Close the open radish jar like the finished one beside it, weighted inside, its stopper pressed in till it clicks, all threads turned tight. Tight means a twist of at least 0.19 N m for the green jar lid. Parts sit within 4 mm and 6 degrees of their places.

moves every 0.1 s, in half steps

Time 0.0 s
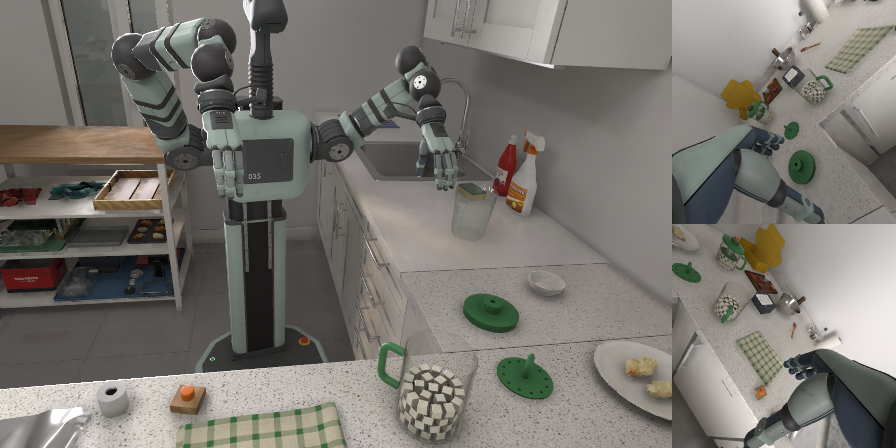C527 R459570426500600500531500405080t513490603i518589604m503590605r489590602e399530490 L557581475499600500468500595081t513510603i518411604m503411605r489410602e562543561

R497498502 L497498502
R497494502 L497494502
R498482501e503484498 L498482501e500484496
R499466503e502468496 L498466501e501466497
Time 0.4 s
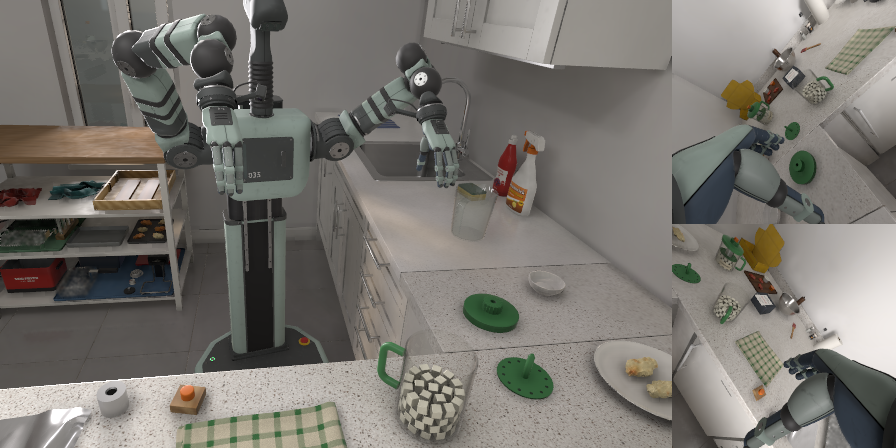C527 R459567425500600500531500405080t513490603i518589604m503590605r489590602e400529490 L557578475499600500468500595081t513510603i518411604m503411605r489410602e562542561

R498454504e503456498 L497452502e498454497
R497446502e507454503 L498444504e495450496
R497448502e507456500 L497448502e495454496
R497456502e503460498 L497456502e500458496
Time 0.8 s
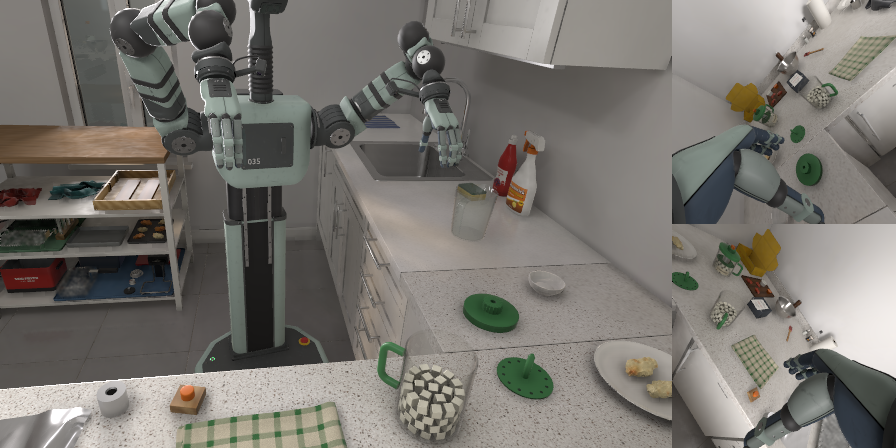C527 R459556426500600500532500405080t513490603i518589604m503590605r489590602e400519491 L557567475499600500468500595081t513510603i518411604m503411605r489410602e562532561

R498460501e501462497 L498460501e501460497
R498458501e503460498 L498458501e501458497
R497458502e502460499 L498456501e501458497
R497462502e501462497 L497462502e501460497
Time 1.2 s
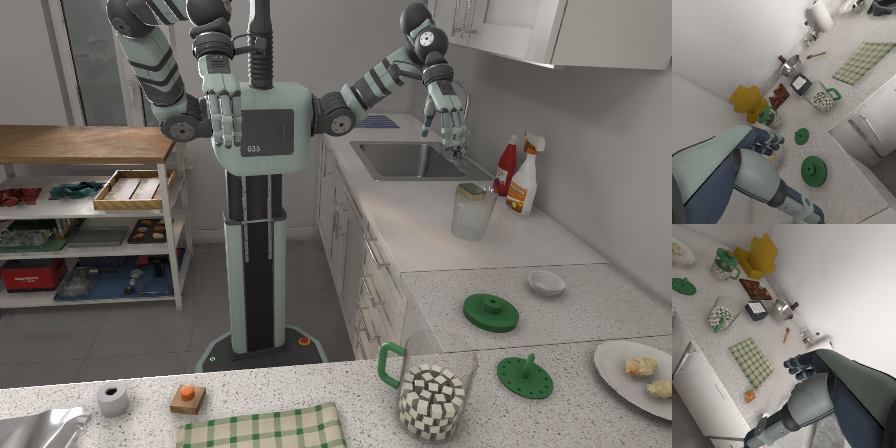C527 R459548426500600500531500405080t513490603i518589604m503590605r489590602e400510491 L557558475499600500468500595081t513510603i518411604m503411605r489410602e562523561

R497474502e496466493 L497474502e505468497
R497488502 L497488502
hold
R498500501
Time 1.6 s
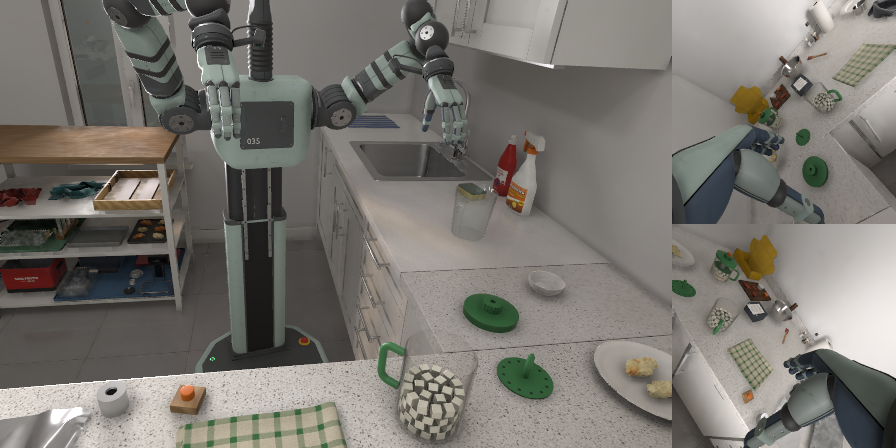C527 R459546425500600500532500405080t513490603i518589604m503590605r489590602e399505490 L557556475499600500468500595081t513510603i518411604m503411605r489410602e562519561

hold
hold
B500500501
B502499506
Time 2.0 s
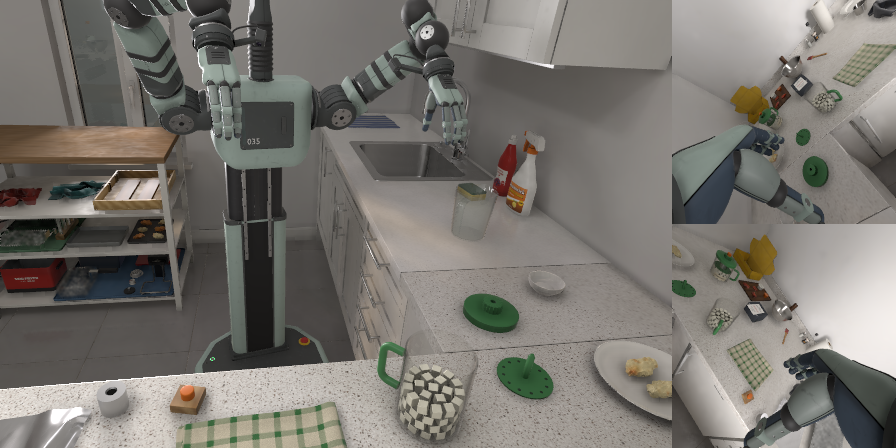C527 R459545426500600500532500405080t513490603i518589604m503590605r489590602e399505490 L557556475499600500468500595081t513510603i518411604m503411605r489410602e562519561

B505496515
B509494526
B512492536
B515490545
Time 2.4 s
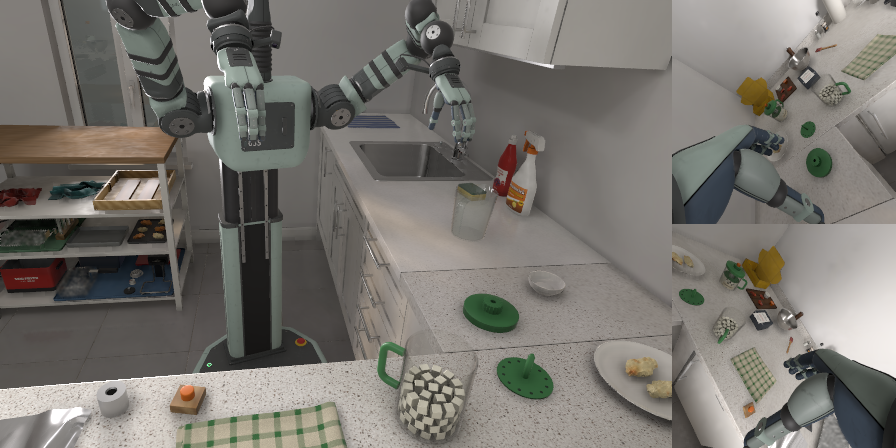C527 R470545422500600500540500408080t513490603i518589604m503590605r489590602e404506483 L563556480499600500460500592081t513510603i518411604m503411605r489410602e561518565

L498498501 B518487554
B521486561
B523485567
B525485572
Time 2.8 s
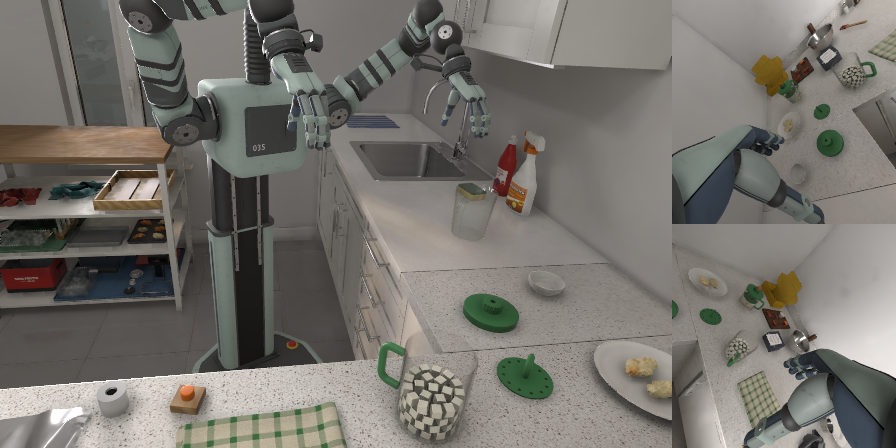C527 R494545418500600500557500418080t513490603i518589604m503590605r489590602e417505466 L575556492500600500443500582081t513510603i518411604m503411605r489410602e557518575

B526484578
B527483578
B528483580
B527483580
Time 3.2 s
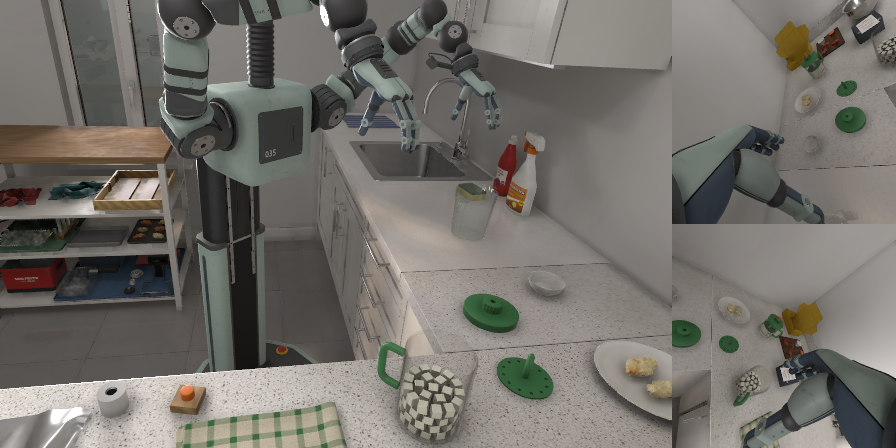C527 R526545419500600500575500433080t513490603i518589604m503590605r489590602e440505447 L587556510500600500425500566081t513510603i518411604m503411605r489410602e550519587

B526484577
B526484576
B524485570
B521486564
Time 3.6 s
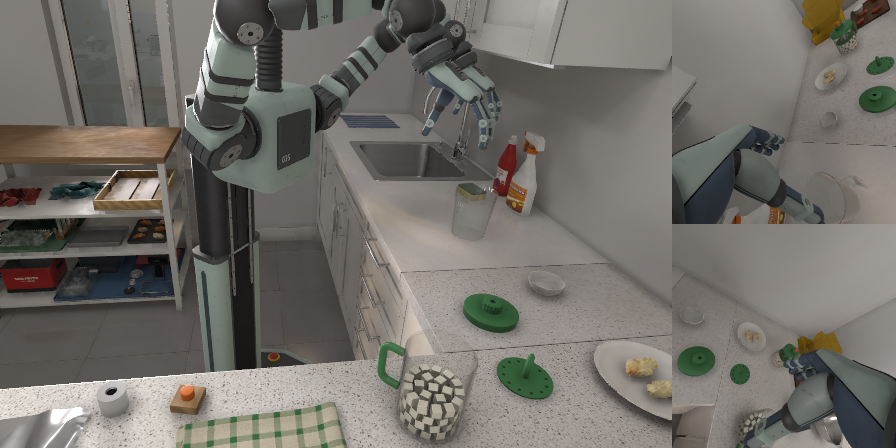C527 R555545427500600500588500452080t513490603i518589604m503590605r489590602e465505435 L594556530500600499412500548081t513510603i518411604m503411605r489410602e540519596

B519487558
B517488551
B514490542
B511493532
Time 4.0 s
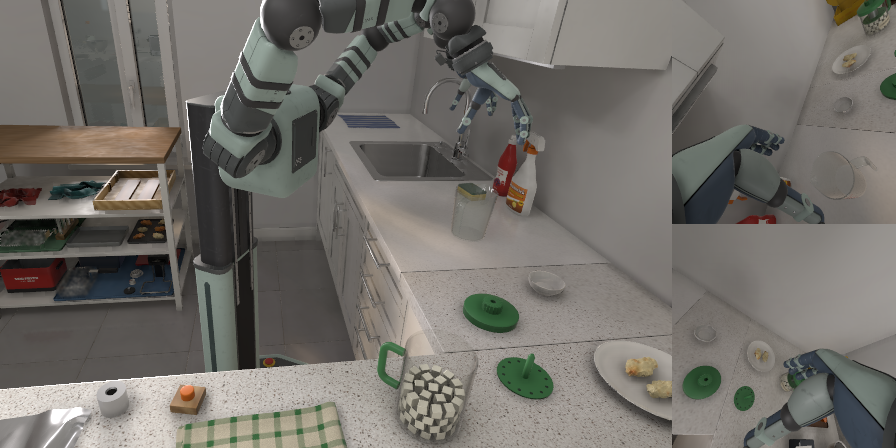C527 R572545435500600500594500465080t513490603i518589604m503590605r489590602e482505430 L595556543500600499406500535081t513510603i518411604m503411605r489410602e532519601

B508495522
B504497512
hold
hold
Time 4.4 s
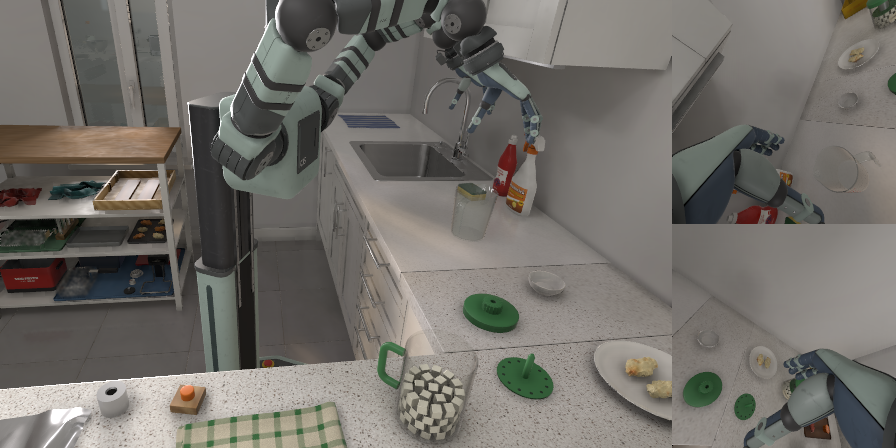C527 R575545437500600500595500468080t513490603i518589604m503590605r489590602e488505429 L596556546500600499405500532081t513510603i518411604m503411605r489410602e530519602

hold
hold
hold
R499500498
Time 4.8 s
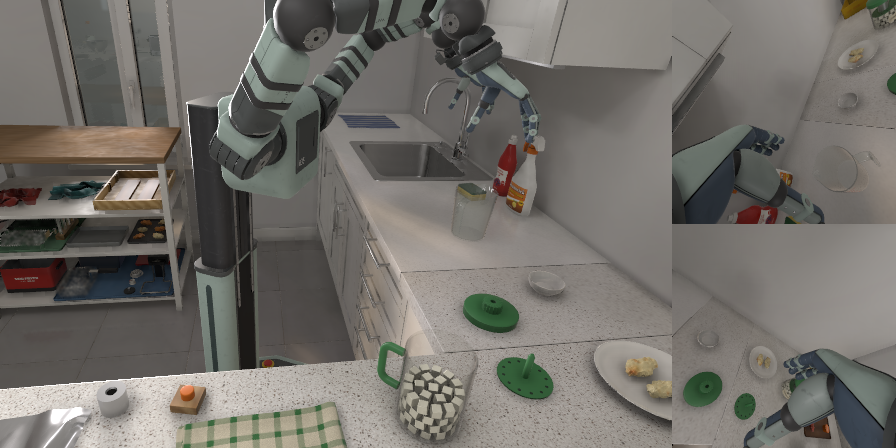C527 R575545437500600500595500468080t513490603i518589604m503590605r489590602e488505430 L595556546500600499405500532081t513510603i518411604m503411605r489410602e530518602

Rr500499500
Ri501500500m501500500r500483501
Ri502500500r501456489
Rm502500500r502447464
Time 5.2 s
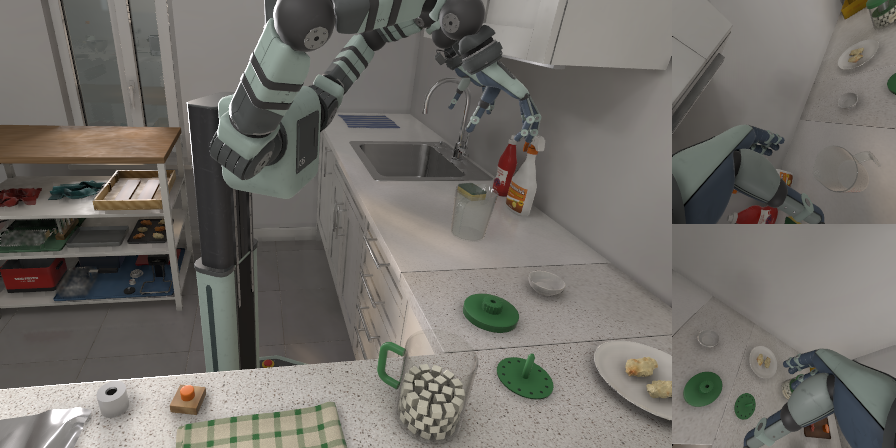C527 R575545438500600500595500468080t513490603i519589604m504590605r490558598e488505430 L595556546500600499405500532081t513510603i518411604m503411605r489410602e530518602

Rr502464455
Rr501487466
hold
Rr500500495
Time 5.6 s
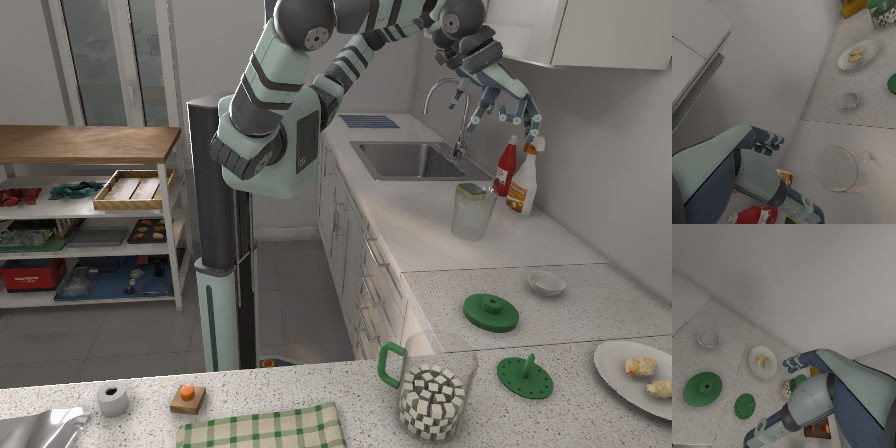C527 R575545437500600500595500468080t513489603i520589604m505590605r491534557e488505429 L596556546500600499405500532081t513510603i518411604m503411605r489410602e530518602

R496502498t500501500i500496501m500498500
R503518489t500505501i500492501m500495500
R509540477t500508501i500490501m500492500
R516566466t500510501i500489500m500490500
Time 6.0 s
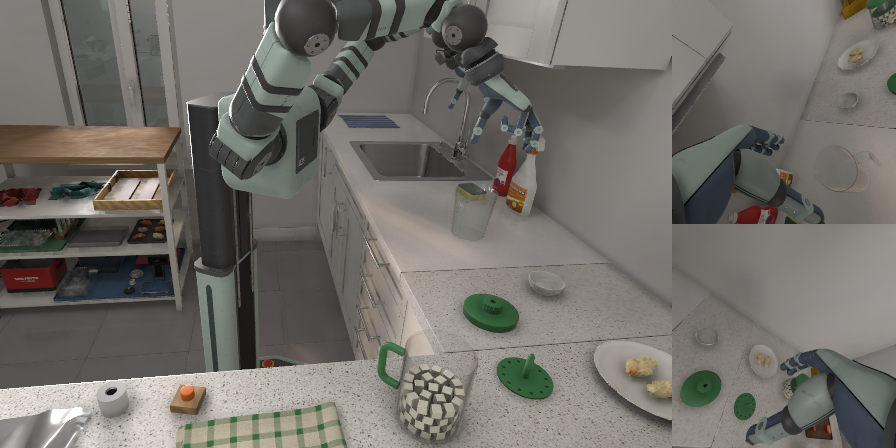C527 R576549435500600500595500468076t513494604i520581606m505585605r491534556e489507427 L595556546500600499405500532081t513510603i518411604m503411605r489410602e530518602

R523586455t500511500i500490500m500489500
R526594451t500511500i500489500m500489500
R526596451t500511500i500489500m500489500
R526594451t500511500i500489500m500489500
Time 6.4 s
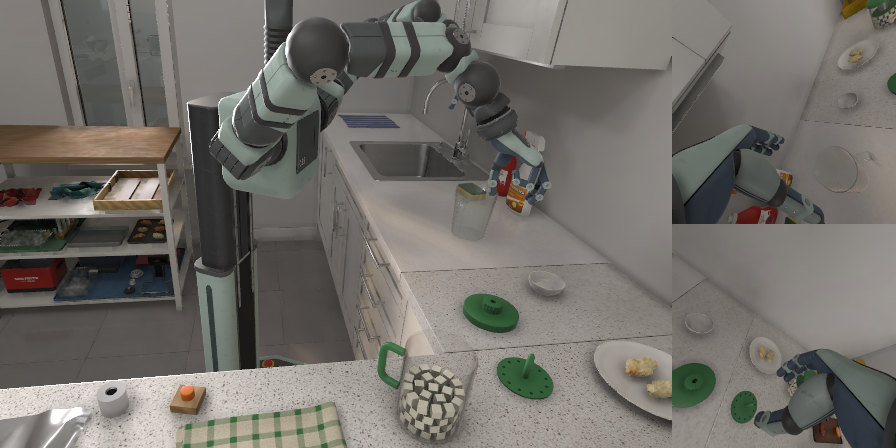C527 R582570425500600500595500468049t513507604i520568606m505571605r491534556e493515419 L596556545500600499405500532081t513510603i518411604m503411605r489410602e530518602

R526592451t500511500i500496500m500489500
R527592452t500504500i500496500m500495500
R527594452t500503500m500496500e531560474
R526596451t500503499i500497499m500498499
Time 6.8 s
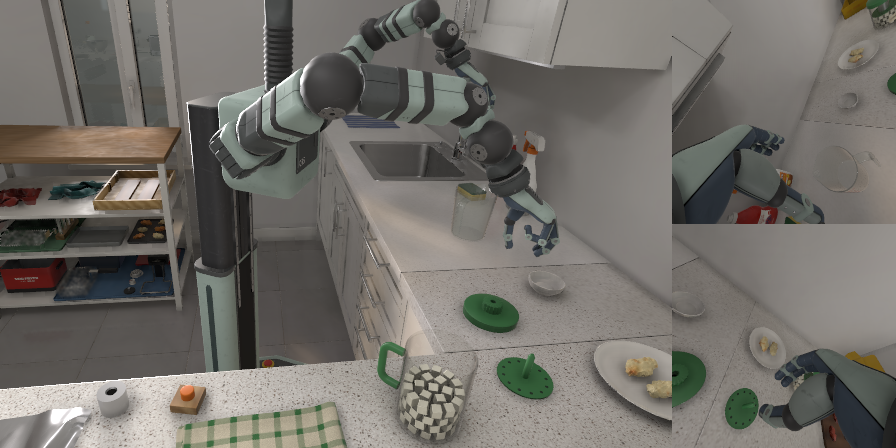C527 R589593414500600500595500468033t513516605i520561606m505562605r491534556e499526413 L595556546500600499405500532081t513510603i518411604m503411605r489410602e530519602

R525596453t501517496i499491498m500491497r500500498
R523594455t500501500i501500500m500499500r501500500
R524596456502498499500t500507499i500497500m500497500r500500499
R522592460t499493502i501505501m500504502r500500501
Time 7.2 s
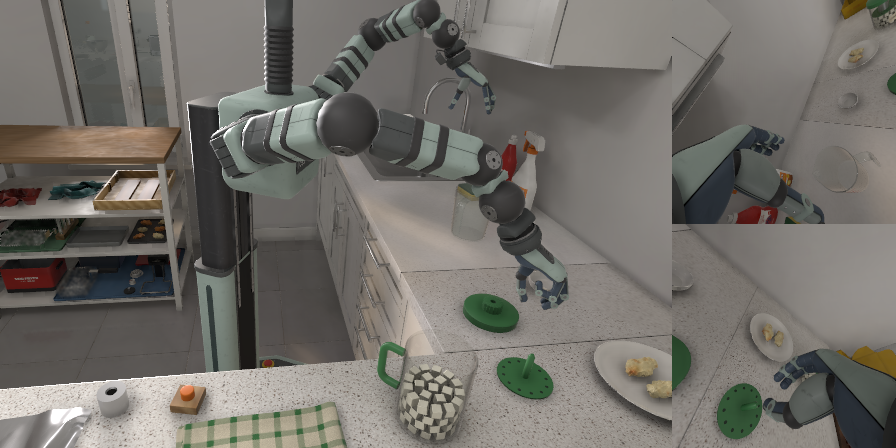C527 R594611405500600500595500468022t513523603i520557605m505558604r492534555e505539410 L595556545500600499405500532081t513510603i518411604m503411605r489410602e530519602

R520586464
R515564474
R508544483m500501500
R502520492
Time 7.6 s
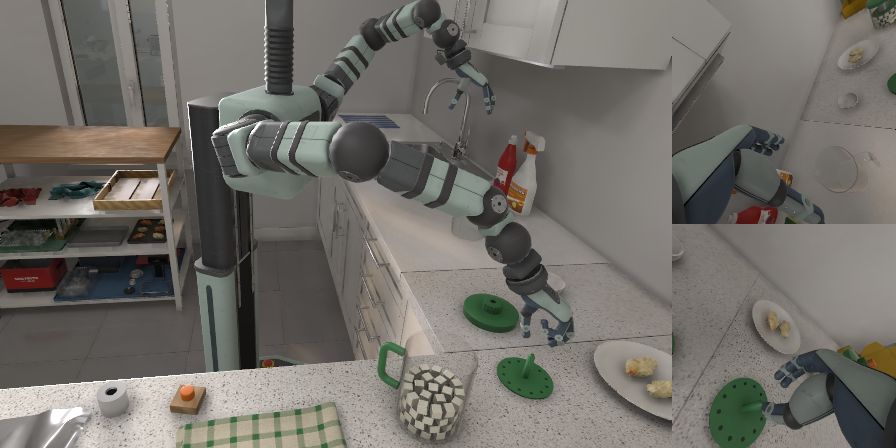C527 R598627398499600500595501468029t512518605i520561605m505560605r492534556e510549411 L596556545500600500405500532081t513510603i518411604m503411605r489410602e530519602

hold
hold
hold
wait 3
R496496500
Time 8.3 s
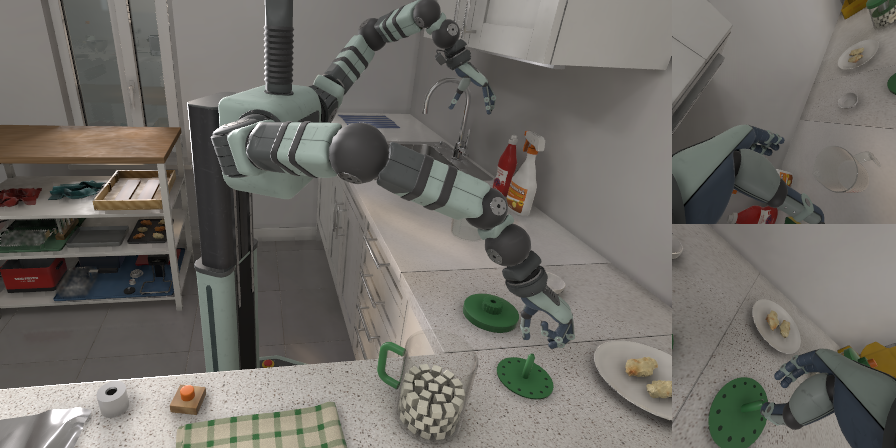C527 R598627398500600500595500468030t512518605i520561605m505560605r492534556e510550411 L595556545500600499405500532081t513510603i518411604m503411605r489410602e530519602

L496498500
hold
hold
hold
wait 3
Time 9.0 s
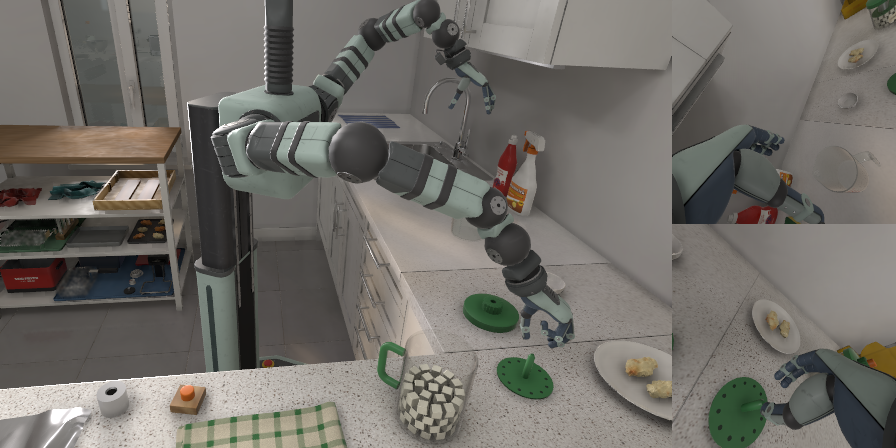C527 R598627398500600500595500468030t512518605i520561605m505560605r492534556e510550410 L595556545500600499405500532081t513510603i518411604m503411605r489410602e530519602

R491512494
R487526487
R490536488
R496540493t500503500i500498500m500498500
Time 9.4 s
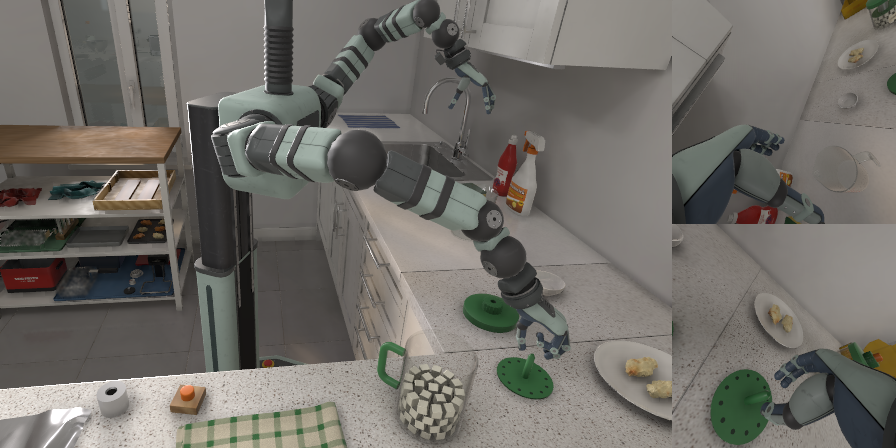C527 R597633396500600500595500468029t512518605i520561605m505560605r492534556e510552409 L595556545500600499405500532081t513510603i518411604m503411605r489410602e530519602

R497540499t500506500i500495500m500495500
R498534501t500506500i500495500m500495500
R497518502t500506500i500495500m500495500
Rt500505500i500495500m500495500
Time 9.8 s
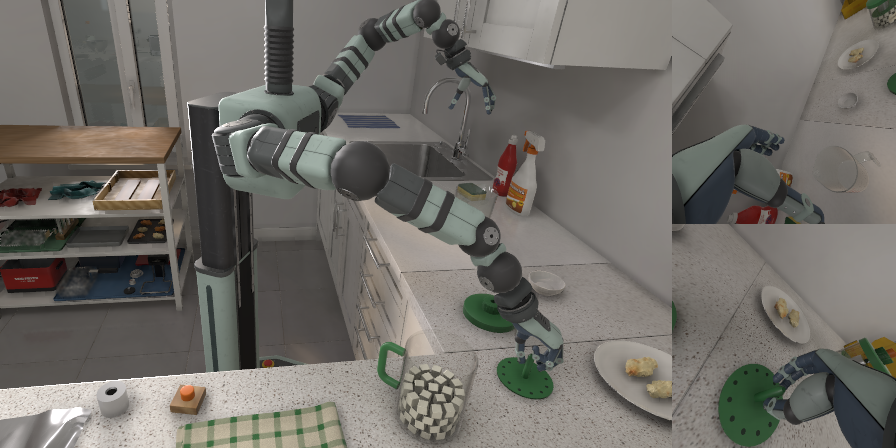C527 R597639396500600500595500468017t512525605i520555605m505555605r492534556e511557410 L595556545500600499405500532081t513510603i518411604m503411605r489410602e530519602

Rt500505500i500495500m500495500
Rt500505500i500494500m500495500
Rt500505500i500494500m500495500
Rt500506500i500494500m500495500
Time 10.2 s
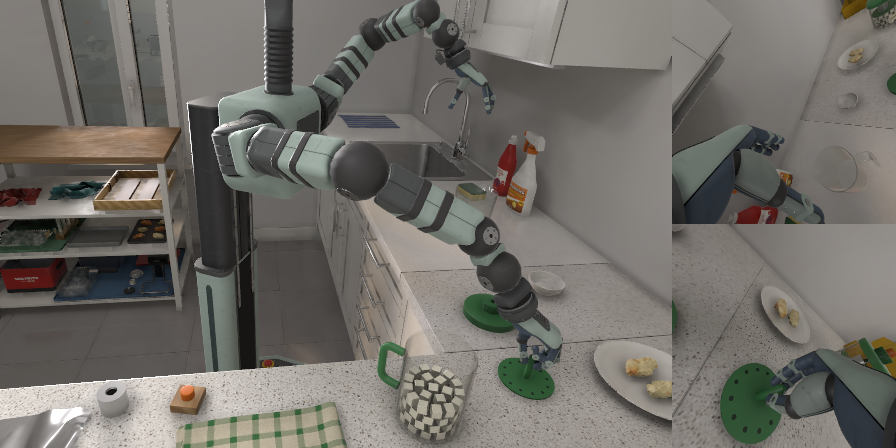C527 R597639396500600500595500468007t512529605i521549606m505549606r492534556e511557410 L595556545500600499405500532081t513510603i518411604m503411605r489410602e530519602

Rt500501500i500499500m500494500
Rt501504499i499497499m500499499
Rt501509497i499496498m500498498r500500499
Rt501512496i499494498m500497498r500500497
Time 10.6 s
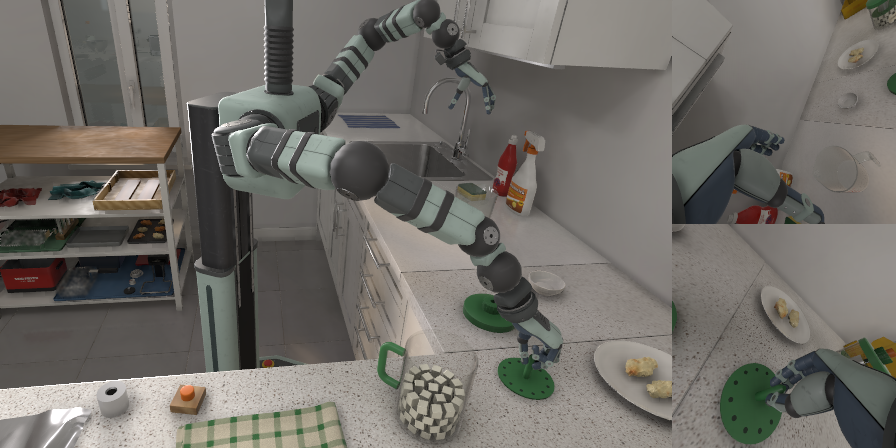C527 R597639396500600500595500468005t512530605i521548606m505548605r492534555e511557410 L595556545500600499405500532081t513510603i518411604m503411605r489410602e530519602

R497496499
R497480499t501509497m499496498
R494458499i498494498r500500498
R484434493r500500498e480466487
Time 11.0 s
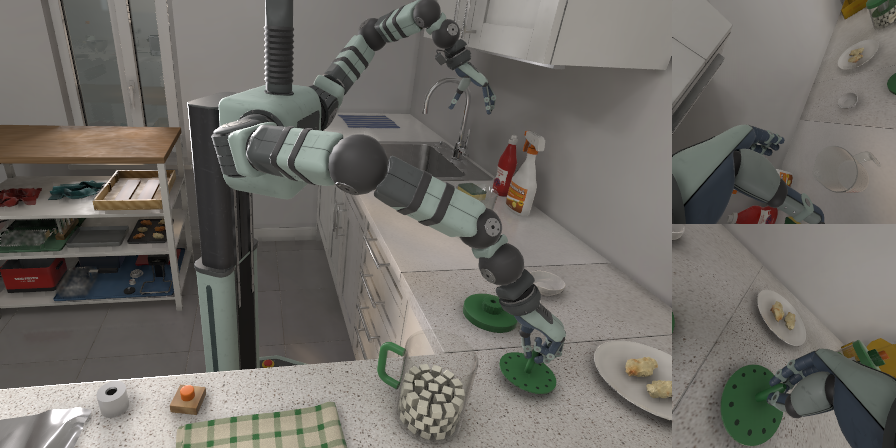C527 R596633396500600500595500468003t512532605i521548606m505547605r492534552e510554409 L595556545500600500405500532081t513510603i518411604m503411605r489410602e530519602

R474416488
R465410482r500500498
R460412478
R453414475
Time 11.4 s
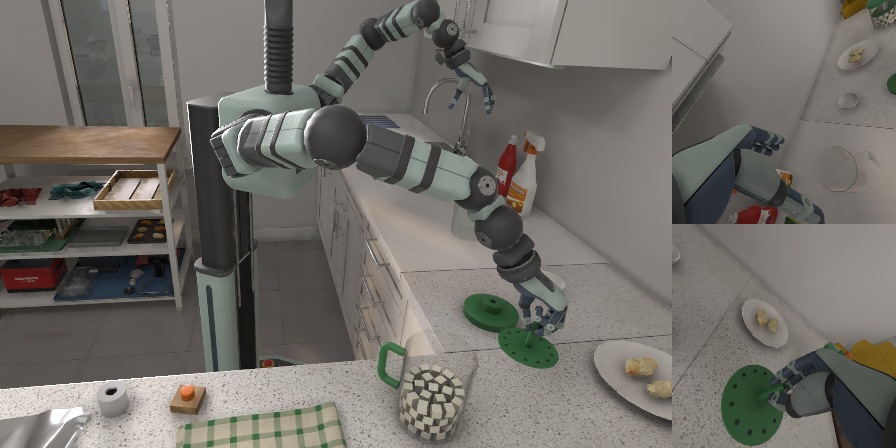C527 R589614392500600500595500468003t512532605i521548606m505547605r492534550e501543404 L595556545500600499405500532081t513510603i518411604m503411605r489410602e530518602

R450418473500500500500t502509497i498493498r500501498
R445418469
R442428468t502510497
R438440466i498493497r500501499e442482480
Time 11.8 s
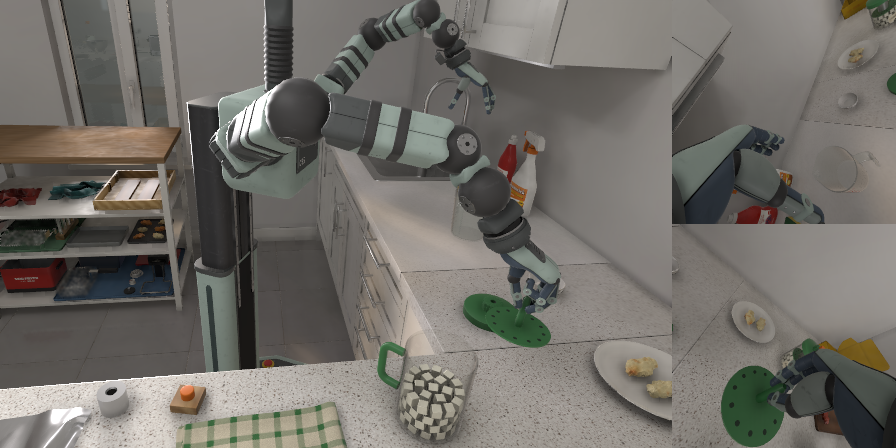C527 R577598385501600500595500468003t512532605i520548606m505547605r492535548e488534400 L595556545500600499405500532081t513510603i518411604m503411605r489410602e530518602

R439458467r500501499
R452480473
R467498481i499492497r500501499
R483502492
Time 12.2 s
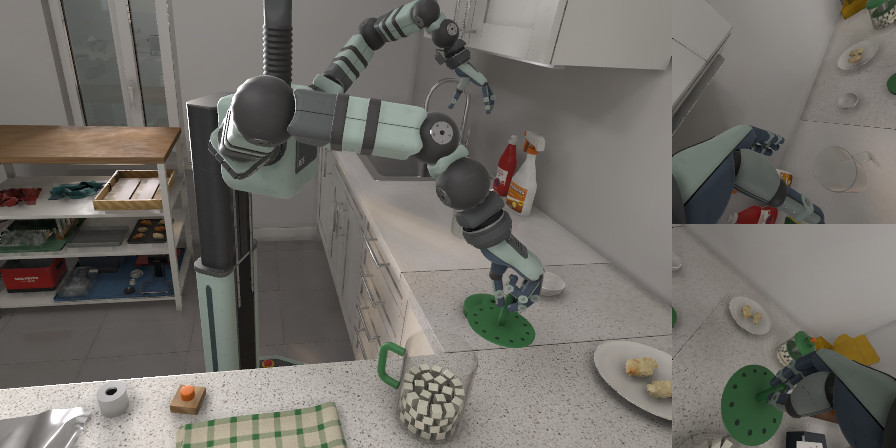C527 R569595380500600501595500468003t512532605i520548606m505547605r492536547e478533396 L595556545500600500405500532081t513510603i518411604m503411605r489410602e530518602

R493500500
hold
hold
Rt503511496m500496498
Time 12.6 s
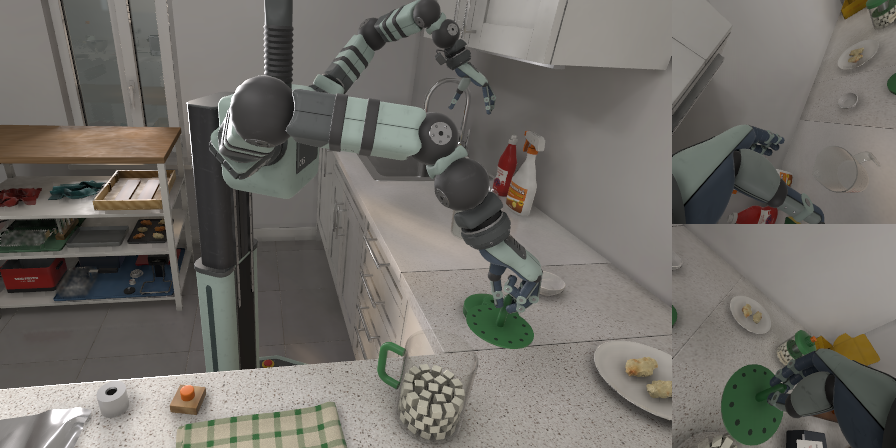C527 R568595380500600501595500468003t512532605i521548606m505547605r492536547e477533396 L595556545500600500405500532081t513510603i518411604m503411605r489410602e530518602

hold
hold
Rt503511496
hold
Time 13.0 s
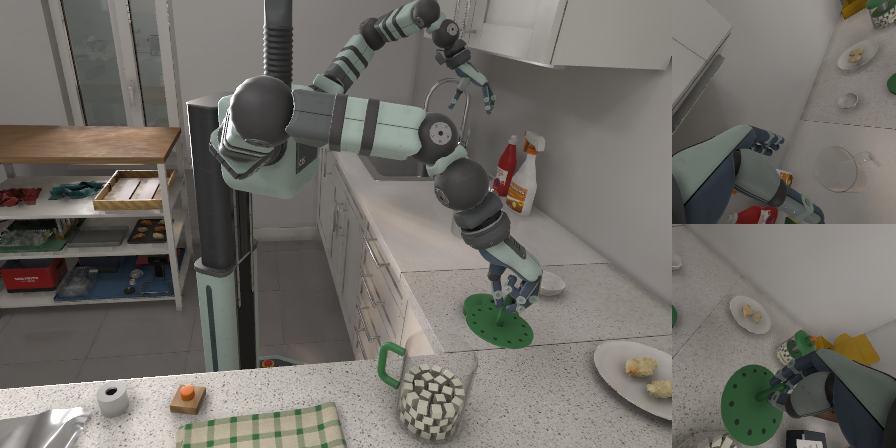C527 R568595380500600501595500468003t512532604i521548606m505547605r492536547e477533396 L595556545500600500405500532081t513510603i518411604m503411605r489410602e530518602

hold
R476498496499500498500
R453500489
R435502484501502497500
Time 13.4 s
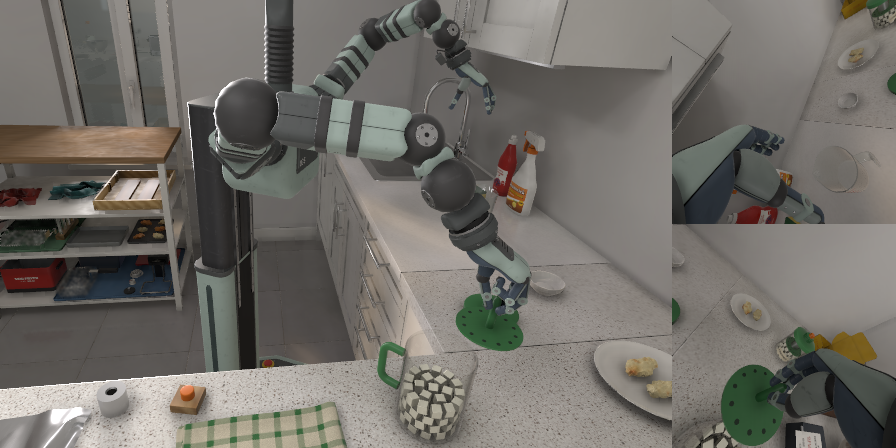C527 R562595378501600500595499468003t512532604i521548606m505547605r492536547e472534394 L595556545500600499405500532081t513510603i518411604m503411605r489410602e530518602

R428504484502500496500
R427512482502500496500
R434518485
R453528489502500499500
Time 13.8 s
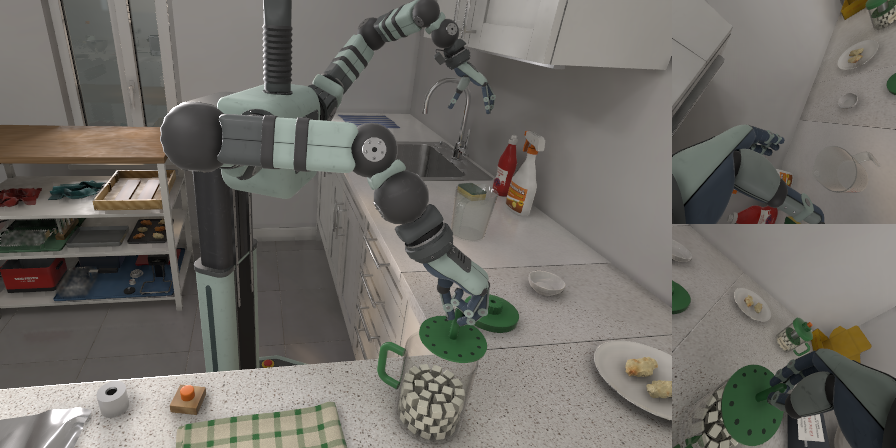C527 R548599375504600502595497468003t512532604i521548606m505547605r492536547e457541390 L595556545500600500405500532081t513510603i518411604m503411605r489410602e530518602

R473532495501500497500
R488530500i497491496
R497528502
R498536504
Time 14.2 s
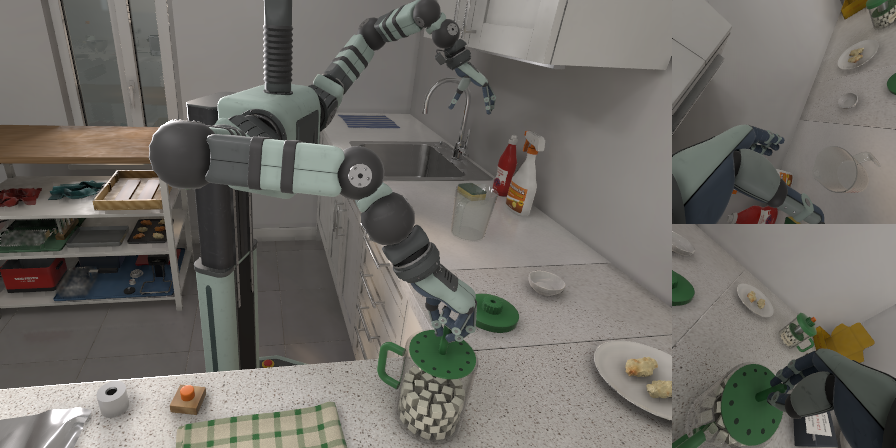C527 R546606374505600502595496468003t512532604i520548605m505547605r492536547e453546388 L595556545500600500405500532081t513510603i518411604m503411605r489410602e530518602

R497546502
R498552501
R498556501
R498550501
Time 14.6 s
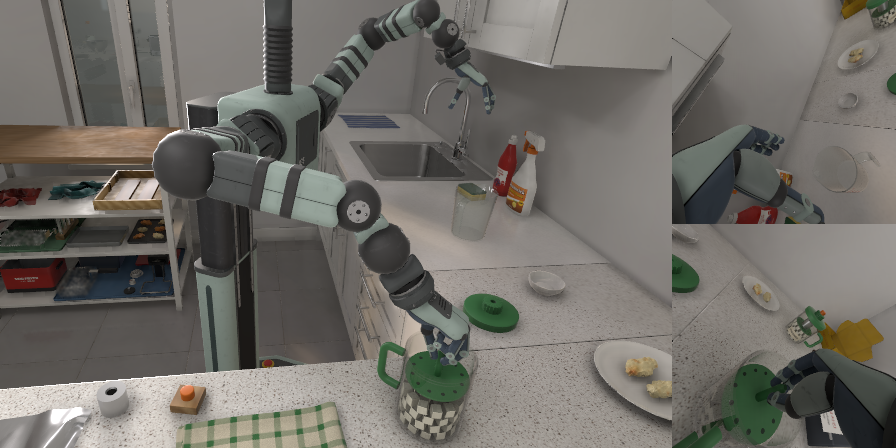C527 R546618374504600502595497468003t512532604i520548605m505547605r492536547e454550387 L595556545500600500405500532081t513510603i518411604m503411605r489410602e530518602

R498538501e510518496
R497520502e503512498
hold
hold
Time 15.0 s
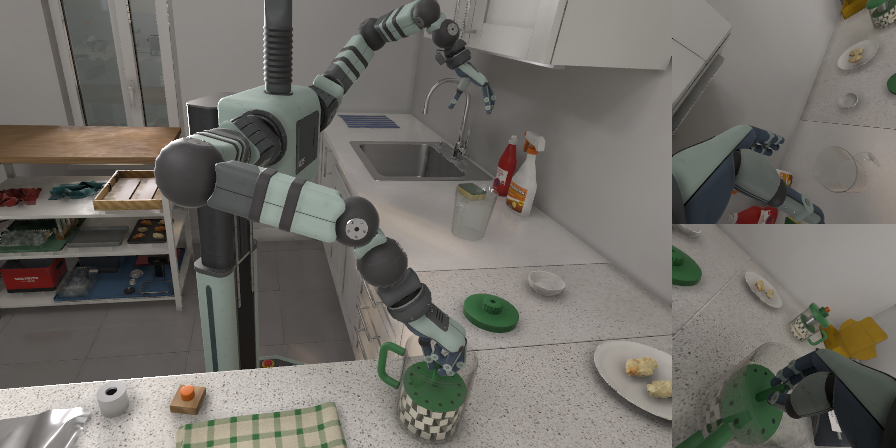C527 R546622374504600502595496468003t512532604i520548605m505547605r492536547e454552387 L595556545500600500405500532081t513510603i518411604m503411605r489410602e530519602

hold
R499498503
hold
Rt501506499i499496499m500498500
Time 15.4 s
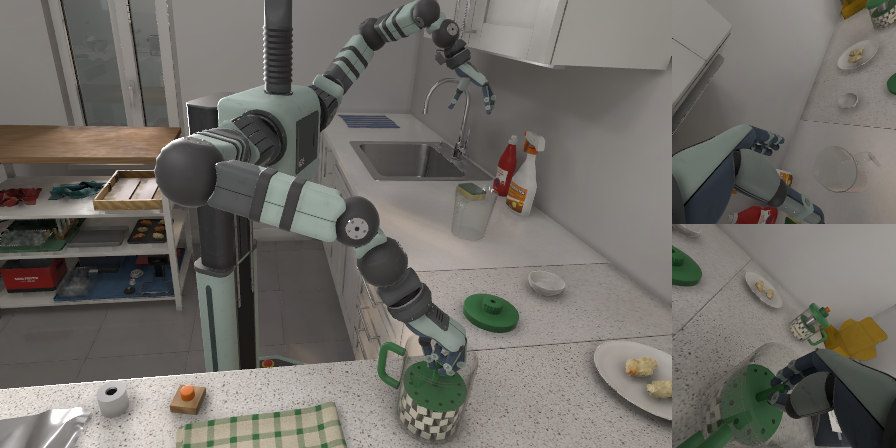C527 R546622374504600502595496468003t512532604i520548605m505547605r492536547e454552387 L595556545500600500405500532081t513510603i518411604m503411605r489410602e530519602

R498496501t499500500i500499500m500499500
Rt500499500i500501500m500501500
hold
R497496502t501500499i500501499m500502499
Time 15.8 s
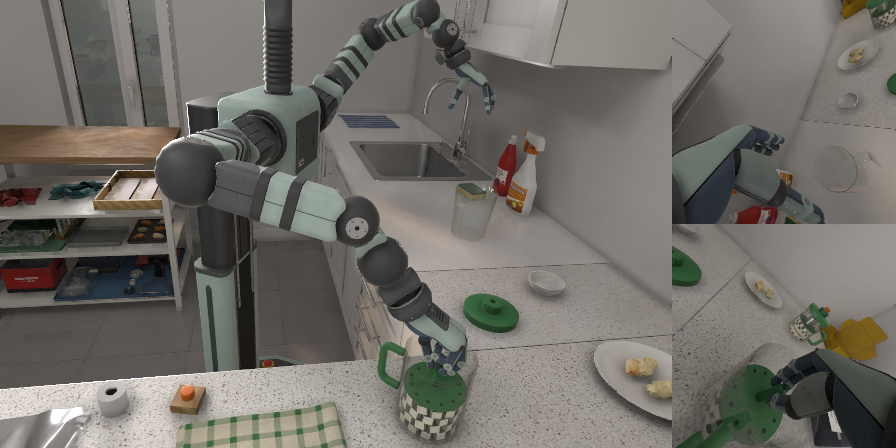C527 R546622374504600502595496468006t511530605i520550606m505548605r492536547e454552387 L595556545500600500405500532081t513510603i518411604m503411605r489410602e530519602

Rt500499500i500501500m500502500
Rt500495500i500505500m500506500
Rt501491500i500509500m500509500r500499504
R498488501t501491500m500509500
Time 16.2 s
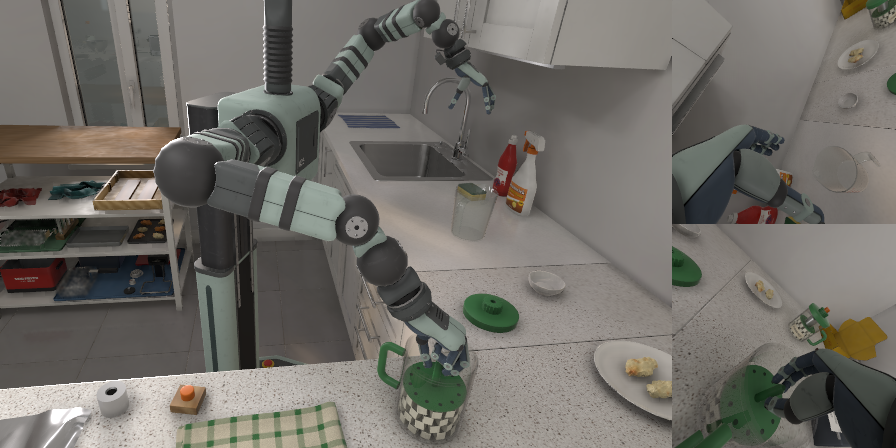C527 R546622374504600502595496468015t512525605i520554605m505553605r492536547e454552387 L595556545500600500405500532081t513510603i518411604m503411605r489410602e530519602

R498468501r500499504
R497450502m501503501r500499504
R494444502500502500500r500499504
R494456502r500499504e498496501
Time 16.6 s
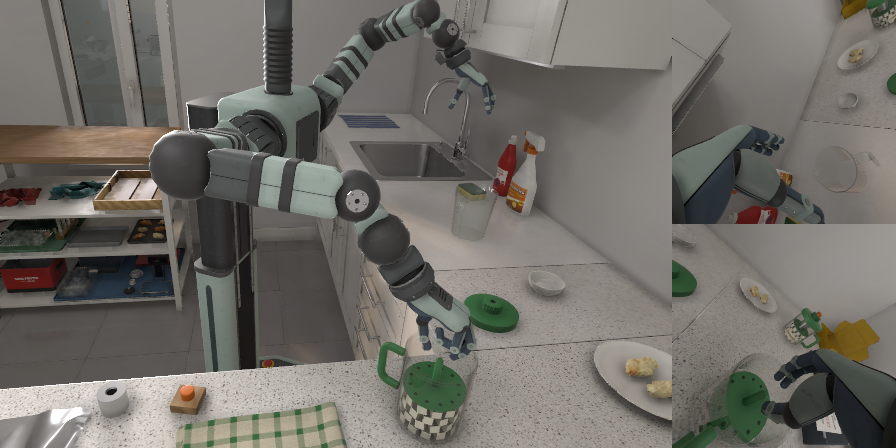C527 R545611374505600502594496467027t512520605i520559605m505559606r492534554e453550387 L595556545500600500405500532081t513510603i518411604m503411605r489410602e530519602

R497478502e501512497
R497496502e504522495
Re504524495
Re502522496
